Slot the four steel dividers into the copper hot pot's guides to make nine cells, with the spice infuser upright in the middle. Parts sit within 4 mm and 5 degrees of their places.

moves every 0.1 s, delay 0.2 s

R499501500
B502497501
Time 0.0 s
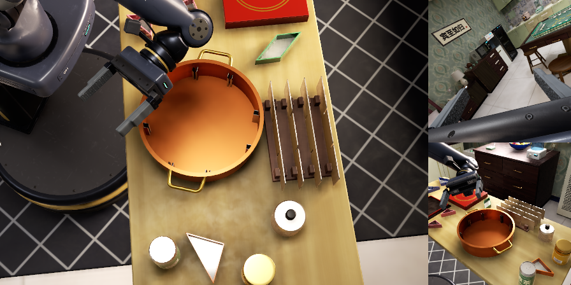C572 R441733339431507428433530568110e425671398

B508489504
B515478507
B522468510
B528459513
B533453516
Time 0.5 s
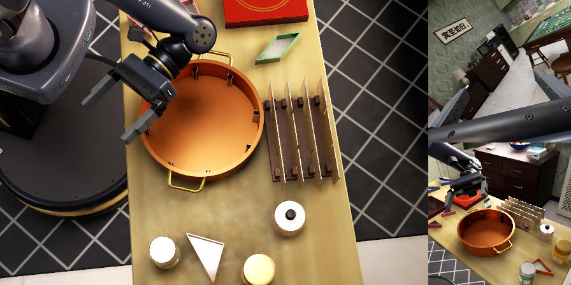C572 R444733333432507427432530567110e426671394

B535449517
B536449517
B536450517
B533454516
B528460513
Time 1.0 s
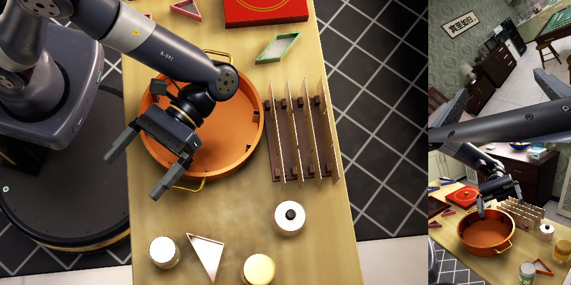C572 R457733306437507423428530562110e435671367

B522468510
B515477508
B508488504
hold
hold
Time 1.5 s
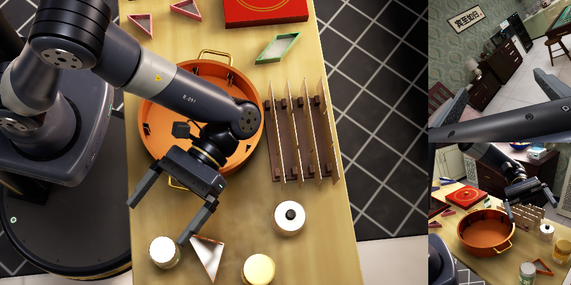C572 R467733289440508421425530559110e444671347

hold
hold
R501502500501500500470
R511506504504498500500
R523511509508495500500
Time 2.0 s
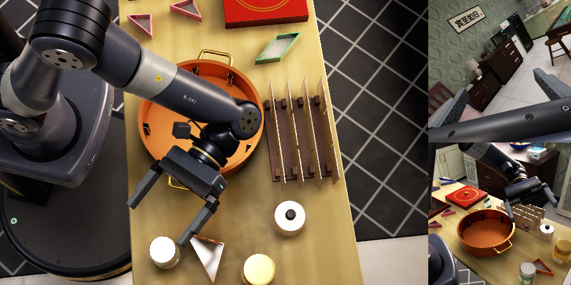C572 R467733289440508421425530559110e444671346

R535516516511493499500
R543519520513491499500
R545520523514490500500
R545520526515489500500
R543519529514488500500
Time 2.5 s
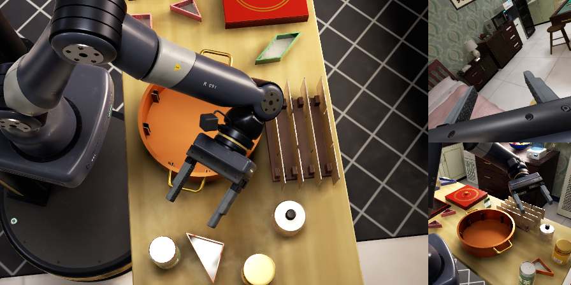C572 R485740297449523417419520555080e449674350

R542518531514488500500
R542517533514487500500
R540516534513487500500
R538515536512487500500
R536515538511487500500
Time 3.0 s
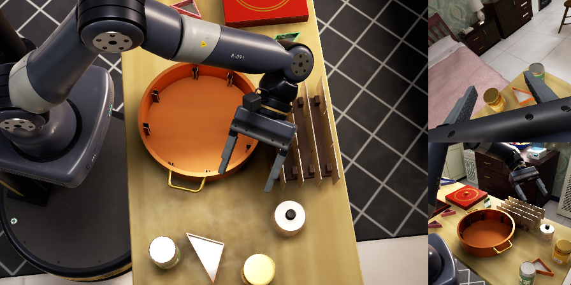C572 R509749313468544416408507539080e456679357

R535514540511486500500
R534513541511486500500
R532512543511486500500
R531511545511485500500
R527510543510486500500
